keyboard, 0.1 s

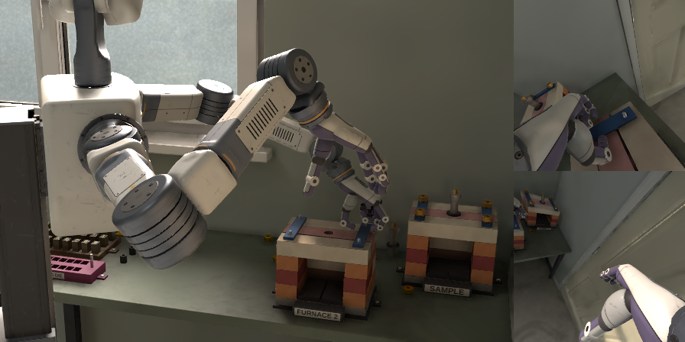R 143 405 1204, 0 100 0, 96 0 27, 96, tips 15 -12 123, 21 106 124, 4 106 125, -13 107 122, -28 104 102. L 263 703 1749, -4 99 -16, -96 1 29, 23, tips 17 -21 107, 16 -73 108, 6 -44 74, -10 -40 66, -21 -39 59. Base. Camera 896, 0 30 95, 100 0 0

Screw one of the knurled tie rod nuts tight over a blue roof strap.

L> r6 x1
